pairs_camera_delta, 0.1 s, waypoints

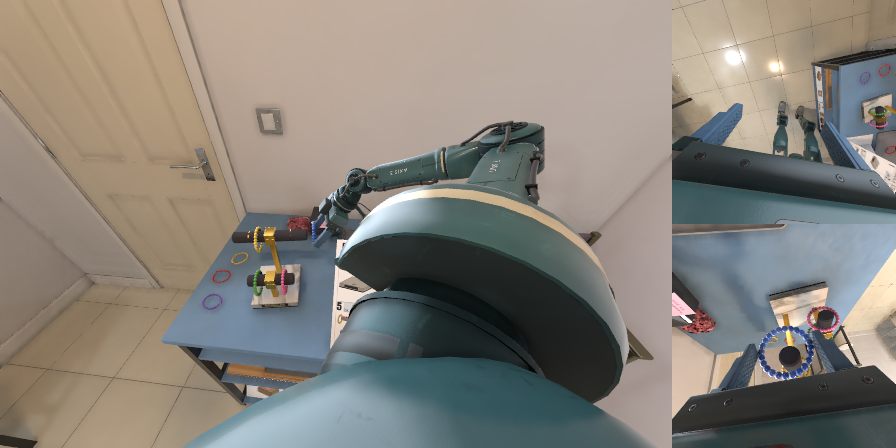R -55 29 674, -57 66 49, 7 63 -77, 77. L -539 122 78, 0 77 64, 51 -55 66, 110. Base. Head -59 40. Camera 644, 0 -77 -64

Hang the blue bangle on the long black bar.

R: position x=-25 y=+5 z=-2 rotation rx=+0.2 ry=+0.2 rz=+0.0 grip=-9 | L: position x=+0 y=+1 z=+1 | base forward=+0 left=+0 turn_left=+0.0 | head pan=+0.1 tilt=+0.0
